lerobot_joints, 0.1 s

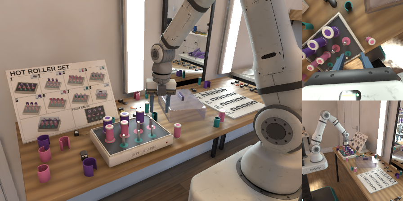R joints -7 20 123 1 37 38, 483 56 147, 1 1 -100, -51 -86 -1, 48. Torso joints 489. Base. Camera -124 524 533, 74 -52 -41, -56 -83 3
{"j1.pos": -7.3, "j2.pos": 20.0, "j3.pos": 123.0, "j4.pos": 0.9, "j5.pos": 36.7, "j6.pos": 37.6, "grip.pos": 44, "t1.pos": 489.1, "forward.pos": 0.0, "left.pos": 0.0, "turn_left.pos": 0.0}

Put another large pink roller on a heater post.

{"j1.pos": -1.9, "j2.pos": 20.4, "j3.pos": 126.8, "j4.pos": 0.0, "j5.pos": 32.2, "j6.pos": 41.2, "grip.pos": 44, "t1.pos": 489.1, "forward.pos": 0.0, "left.pos": 0.0, "turn_left.pos": 0.0}
